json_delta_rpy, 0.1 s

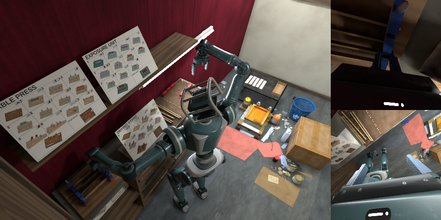R 372 -238 498, 0 0 -100, 0 -100 0, 110. L 275 660 89, -1 1 -100, 32 -95 -1, 19. Base. Camera -537 627 1430, 57 -35 -74, -54 -84 -1

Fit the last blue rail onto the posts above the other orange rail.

{"left": {"position": {"x": 0.2, "y": -0.1, "z": -2.2}, "grip": 0.00}}
